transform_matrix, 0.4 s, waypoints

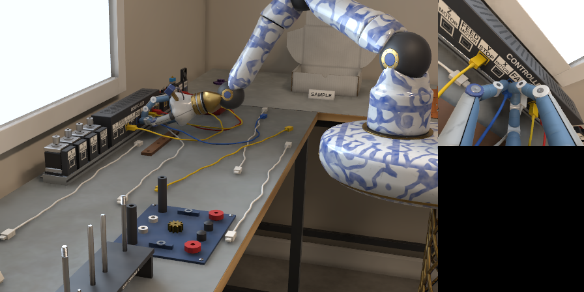R 728 -102 54, 95 8 -31, 15 -97 21, 4, tips 0 -13 145, 4 0 141, -5 12 144. Base. Camera 70 1492 527, 26 -92 -31, -96 -27 2
matrix: 0.287 0.153 0.946 0.728 0.243 -0.966 0.083 -0.102 0.927 0.206 -0.314 0.054; gripper: 0.004; thumb: 0.000 -0.013 0.145; index: 0.004 0.000 0.141; middle: -0.005 0.012 0.144
base: 0.000 0.000 0.000

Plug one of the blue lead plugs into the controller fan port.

matrix: 0.280 0.152 0.948 0.736 0.233 -0.969 0.086 -0.102 0.931 0.197 -0.306 0.047; gripper: 0.000; thumb: 0.000 0.000 0.139; index: -0.003 -0.002 0.136; middle: 0.006 -0.003 0.134
